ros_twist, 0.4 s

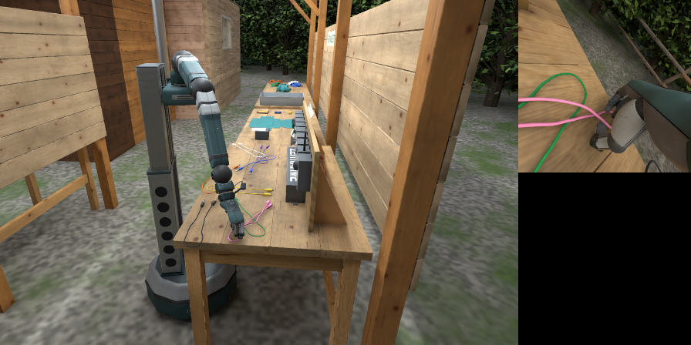R 255 -630 843, 0 2 -100, 27 -96 -2, 15, tips 17 26 106, 17 68 108, 6 44 74. Base. Camera 198 -1582 1509, 13 91 -39, 99 -14 1

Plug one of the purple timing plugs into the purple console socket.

twist: {linear: {x: 0.011, y: 0.014, z: 0.057}, angular: {x: 0.00, y: 0.00, z: 0.02}}
gripper: {position: 0.015}
thumb: {thumb_x: 0.000, thumb_y: 0.000, thumb_z: 0.000}
index: {index_x: 0.000, index_y: 0.000, index_z: 0.000}
middle: {middle_x: 0.000, middle_y: 0.000, middle_z: 0.000}
cmd_vel: {linear: {x: 0.000, y: 0.000}, angular: {z: 0.000}}
